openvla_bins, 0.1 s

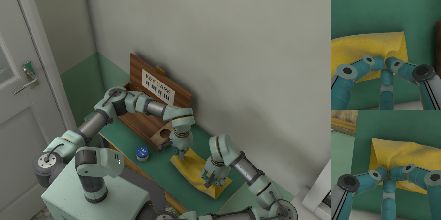R 190 270 1416, 1 62 78, -52 -67 53, 4, tips 0 -7 147, 13 7 141, -3 8 148. L 62 175 1492, 1 62 78, -88 -37 30, 4, tips 0 8 148, 8 -5 147, -11 -5 148. Base. Camera 1369, -1 -62 -78

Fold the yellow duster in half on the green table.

134 128 139 128 128 128 13 128 128 128 128 128 128 128 128 128 134 128 140 128 128 128 9 128 128 128 128 128 128 128 128 128 128 128 128
